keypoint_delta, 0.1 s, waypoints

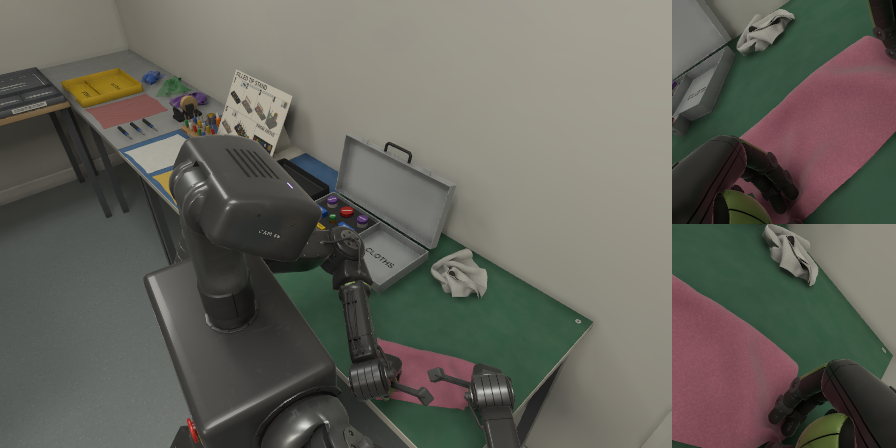R 287 920 532, 1 100 0, 40 0 92, 11, tips 15 37 125, 24 64 126, 7 62 127, -10 40 66, -22 39 60. L 96 921 556, 0 100 1, -37 1 -93, 13, tips 16 -34 125, 24 -64 125, 7 -60 126, -10 -40 66, -21 -39 60. Base. Camera 937, -1 62 79, 100 2 0

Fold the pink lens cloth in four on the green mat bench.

R498503498503501505497501491t500508500i500500500m500498499r500500500l500500500 L500503499501499505496500492t500492500i500499500m500501499r500500500l500499500 B500500500
